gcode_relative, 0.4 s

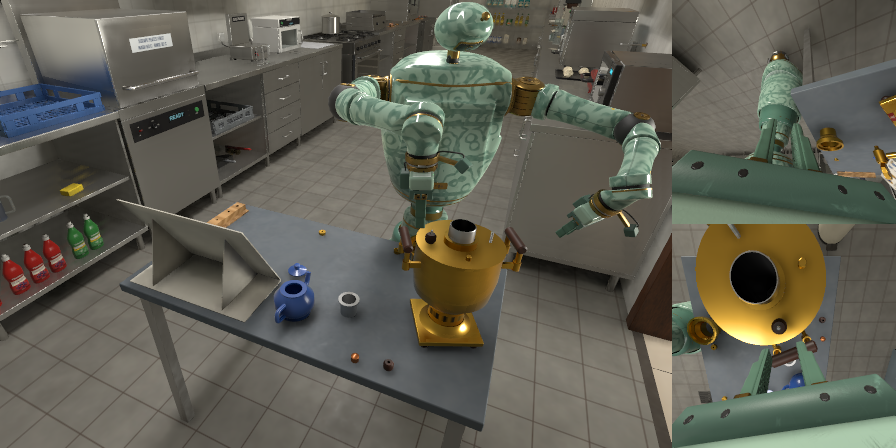R 614 -128 337, 2 9 -100, 99 -13 1, 35. L 433 299 206, -43 -27 -86, 54 -84 -1, 21. Base. Camera 1390 -265 788, -85 -6 -52, -7 100 0

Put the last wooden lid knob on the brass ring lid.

T1 G91 G1 X59.1 Y-60.5 Z8.6 A12.9 B-2.3 C-28.1 S35.2
